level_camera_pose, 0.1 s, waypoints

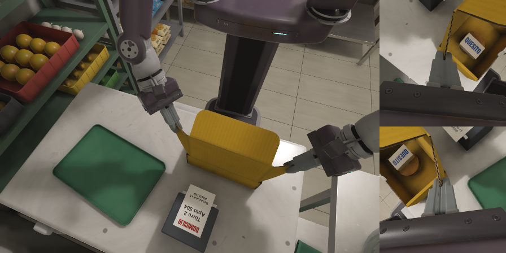R -51 499 281, 35 82 -45, -82 3 -58, 3. L 230 496 164, -56 82 -8, -18 -3 98, 3. Base. Camera 682, -2 87 49, 100 3 0
R487625320535582455418503442003 L557624291444582492482497598003 B500500500

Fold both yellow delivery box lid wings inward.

R492625323535582455408519465000 L556624296444582492459481589003 B501501500
